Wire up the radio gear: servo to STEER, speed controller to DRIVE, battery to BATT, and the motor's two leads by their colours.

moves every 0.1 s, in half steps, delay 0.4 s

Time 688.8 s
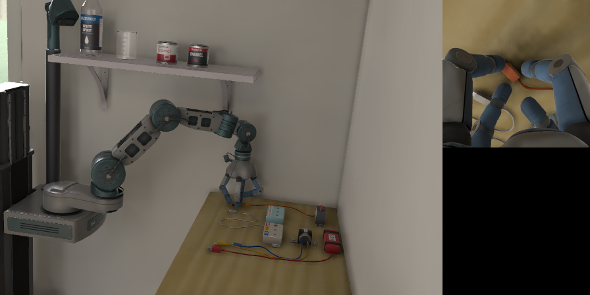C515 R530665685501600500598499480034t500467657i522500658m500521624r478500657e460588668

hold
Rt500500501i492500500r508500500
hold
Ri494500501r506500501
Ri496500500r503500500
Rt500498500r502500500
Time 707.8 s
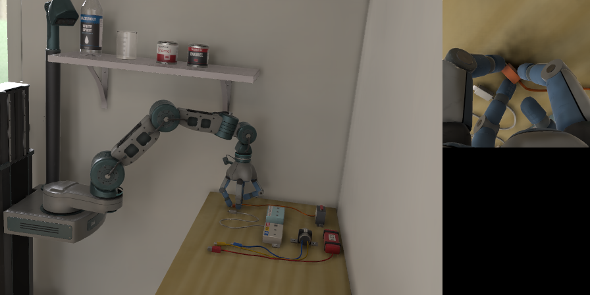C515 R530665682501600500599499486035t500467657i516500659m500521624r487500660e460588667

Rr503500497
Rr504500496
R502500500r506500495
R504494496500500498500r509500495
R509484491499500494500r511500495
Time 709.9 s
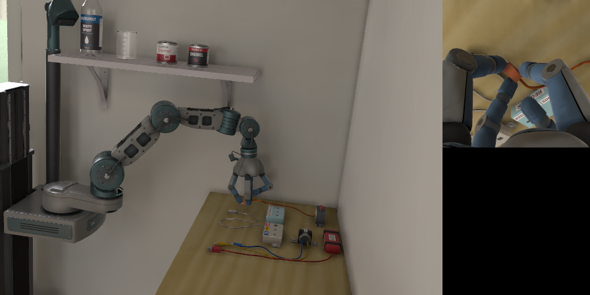C515 R538658675510599498599490486027t500475658i517500660m500521624r487500659e461588665

Rt500497500i495500500r509500499
Rt500498500
Ri495500498r508500500
Rr510500498
Rr513500495
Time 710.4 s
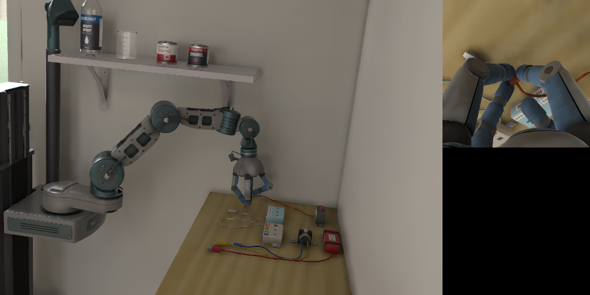C515 R538658675510599498598490486018t500483658i513500659m500521624r483500658e461588665

Rr515500492
hold
hold
hold
R502490498499498494500
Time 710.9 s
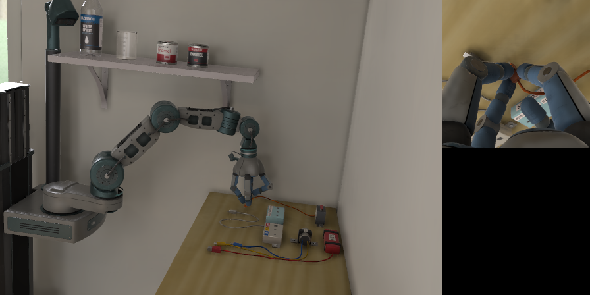C515 R538658675510599498598490486020t500482658i516500661m500521624r487500660e461588665

R507478491499498486500
R516468480500496476500
R529462469501496466500
R536468460500496462500
R540476458500494462500
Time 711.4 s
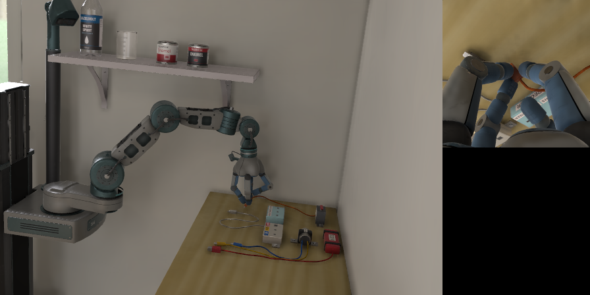C515 R539657675513599498598487487020t500482658i518500662m500521624r490500658e458586665

R544488455500494462500
R546498453500494462500
R546508453498494464500
R544516457499494466500
R533518467500498478500
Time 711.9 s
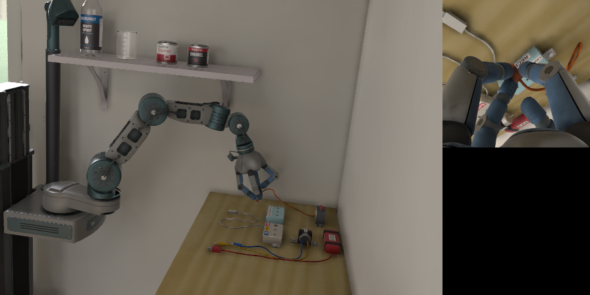C515 R548649666542591500590458491020t500482658i518500662m500521624r490500658e449580657

R520516480
R511512491
R504510498
hold
R500502500
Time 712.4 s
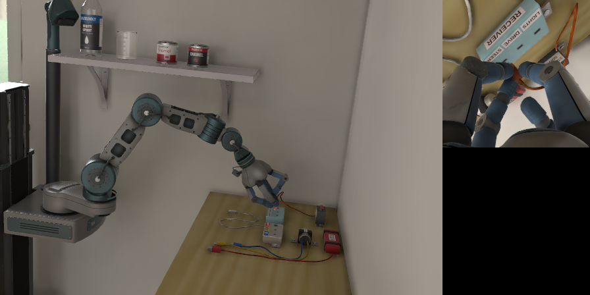C515 R559651655564577501576436494020t500482658i518500662m500521624r490500658e449581651

hold
hold
R496502502
R492506505
R496506502
hold
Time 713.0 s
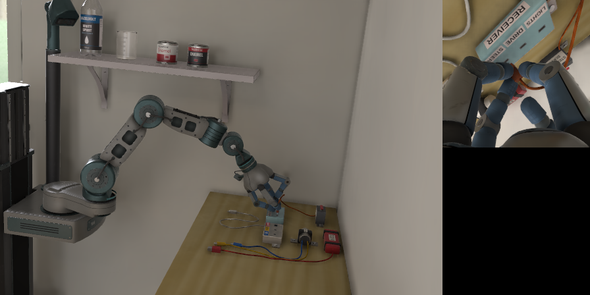C515 R560653655564576501576436494020t500482658i518500662m500521624r490500658e450582650

R504502500
R504502500
R504504498
R502506498
hold
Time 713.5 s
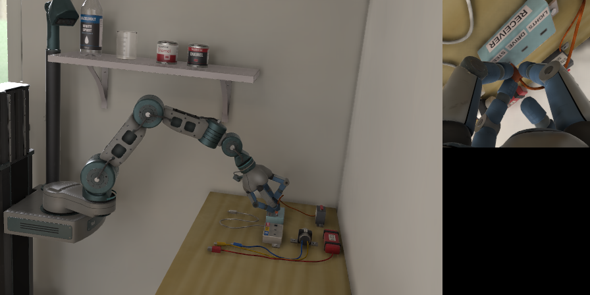C515 R560654655564576501576436494020t500482658i518500662m500521624r490500658e449582651

Rr498500499
Rr496500499
Rr495500499
Rr500500498
Rr505500497
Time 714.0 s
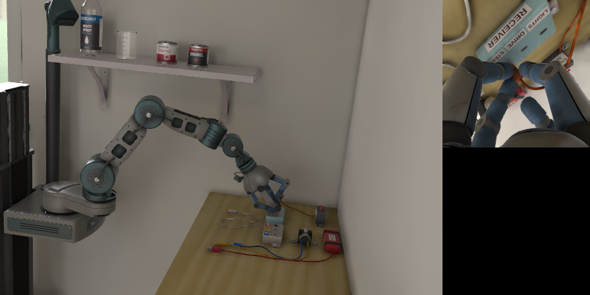C515 R560655655565576501576435494020t500482658i518500662m500521624r490500658e450582651

Rr511500497
Rr507500497
Rr505500497
R500504500r501500497
Rr498500498
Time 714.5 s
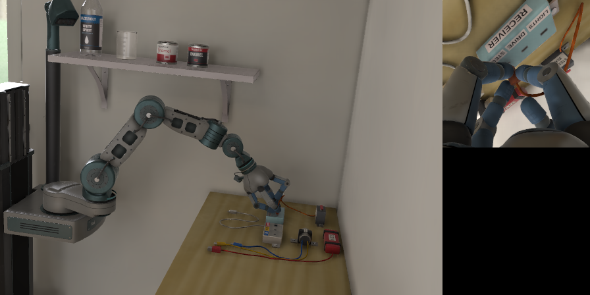C515 R560655655565576501576436494020t500482658i512500660m500521624r483500658e450582651

Rr497500498
Rr497500499
R500500500
hold
Rr508500500
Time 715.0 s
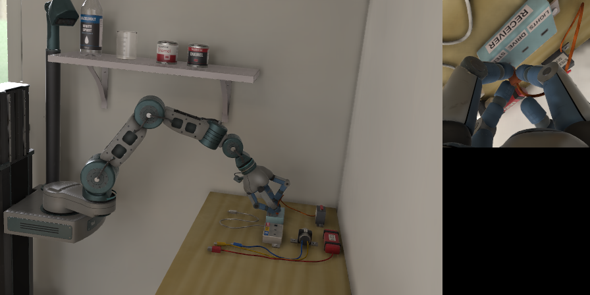C515 R560655655565576501576436494020t500482658i512500659m500521624r482500657e450582651

hold
Rr508500500
Rr508500500
hold
R500500502r505500499
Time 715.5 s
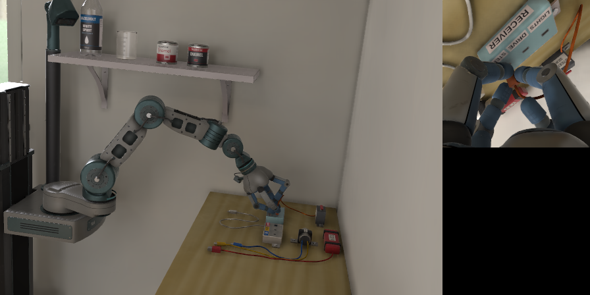C515 R560655655564576501576436494020t500482658i511500659m500521624r481500657e450582651

hold
R500502504500502500500
R501498506498510502500
R501498506498514502500
R502498504498510500500
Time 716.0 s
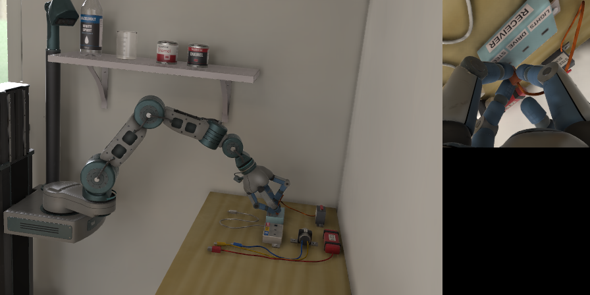C515 R560655655565576501576436494020t500482658i514500660m500521624r484500659e450582651

hold
hold
hold
hold
R500500498
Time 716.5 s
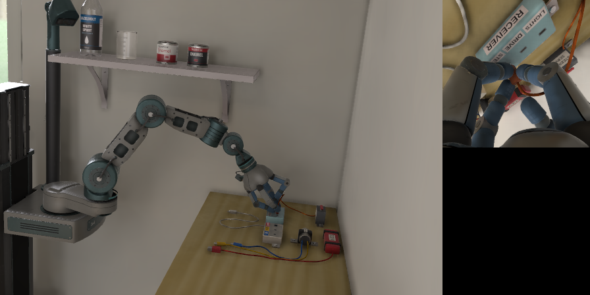C515 R560655656564577495576436489020t500482658i514500660m500521624r484500659e451582654

R500500496
hold
hold
hold
hold
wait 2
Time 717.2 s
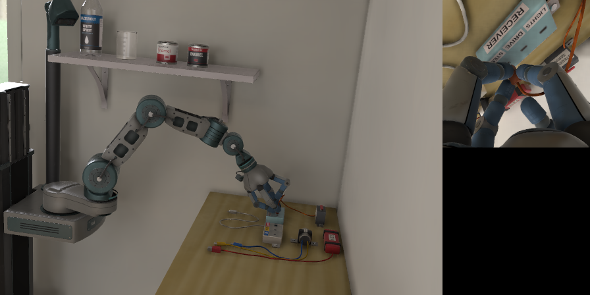C515 R560655655564577495576436489020t500482658i514500660m500521624r484500659e450582654

hold
hold
hold
hold
hold
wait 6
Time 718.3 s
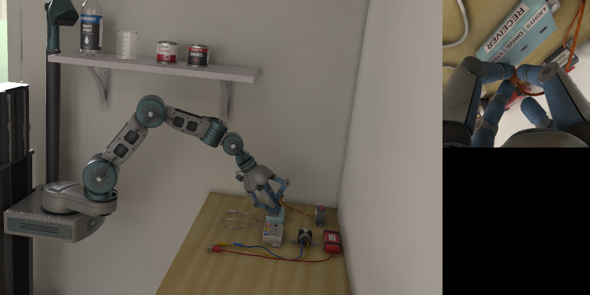C515 R560655655564577495576436489020t500482658i514500660m500521624r484500659e450582654

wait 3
R502502500
hold
R500504500
R500506500
R500508500
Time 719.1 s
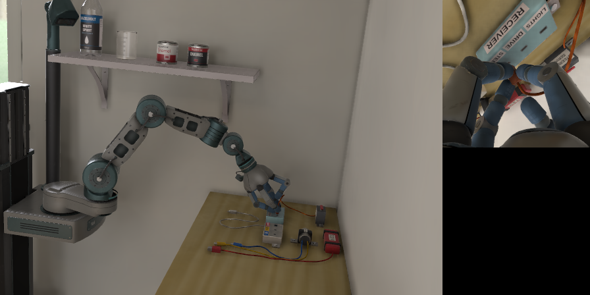C515 R561655655564577495576436489020t500482658i514500660m500521624r484500659e451582654

hold
hold
hold
hold
hold
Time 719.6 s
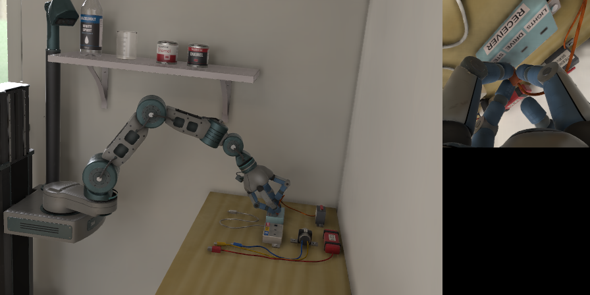C515 R561655655564577495576436489020t500482658i513500660m500521624r484500659e451582654

hold
hold
hold
hold
hold
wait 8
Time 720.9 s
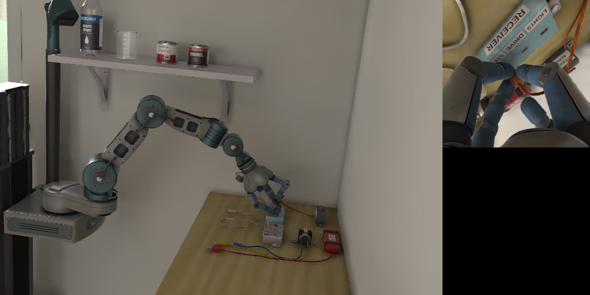C515 R561655655564577495576436489020t500482658i513500660m500521624r484500659e451582654

hold
hold
hold
hold
hold
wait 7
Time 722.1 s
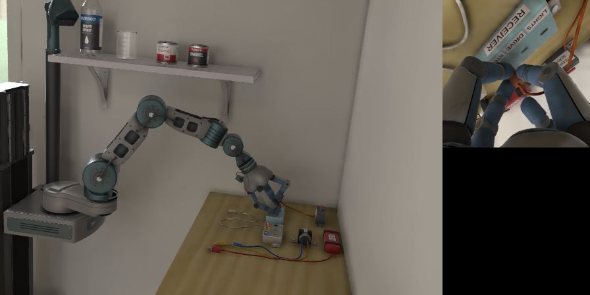C515 R561655655564577495576436489020t500482658i513500660m500521624r484500659e451582654

hold
hold
hold
hold
R500500500
R500498500
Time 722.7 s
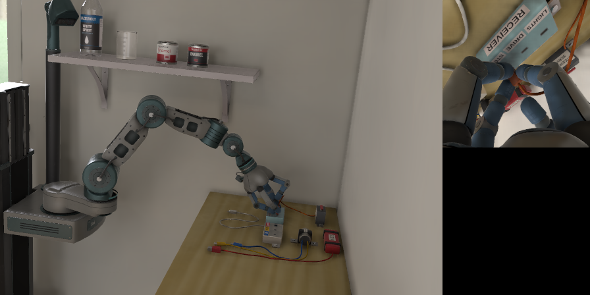C515 R561655655564577495576436489020t500482658i513500660m500521624r484500659e451582654

R500496500
R500494502
hold
hold
hold
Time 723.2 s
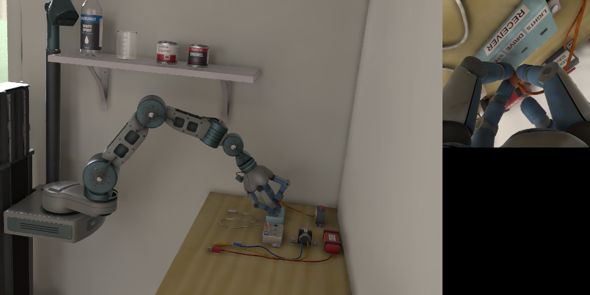C515 R561655655564577495576436489020t500482658i513500660m500521624r484500659e451582654

Ri501500498r504500497
Ri503500499r506500496
Ri504500499r507500495
Ri499500497r507500495
Ri493500495r506500497
Ri486500494r504500499
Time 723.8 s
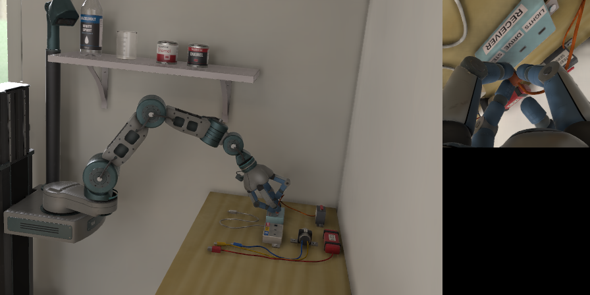C515 R561655656564577495576436489020t500482658i516500660m500521624r485500658e451582654

hold
hold
Ri494500500r500500501
Ri492500500r502500500
Rr504500499
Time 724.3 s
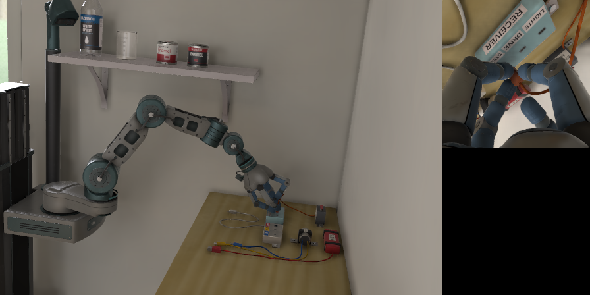C515 R561655656564577495576436489020t500482658i515500658m500521624r486500657e451582654

Ri490500497r507500497
Ri490500494r511500495
R500502500500504500500i496500497r514500493
R500504500500508500500
R500506502
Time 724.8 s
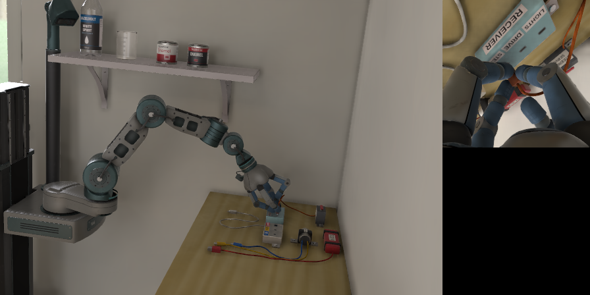C515 R561655656564577495576436489020t500482658i512500660m500521624r483500659e451582654

R500508502
R500510500
R500510500
R500508500500500502500
hold
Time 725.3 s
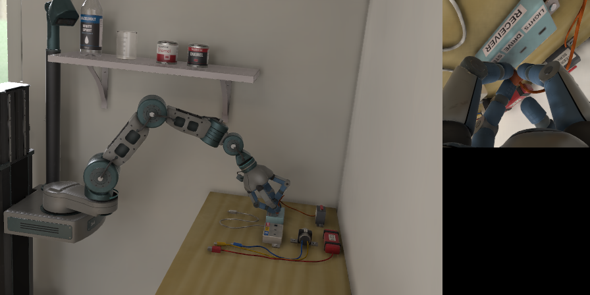C515 R561655656564577493576436487020t500482658i516500660m500521624r487500657e451582655

hold
Ri508500500r497500501
Rr495500502
R500506500i508500500r493500503
Ri502500498r496500502
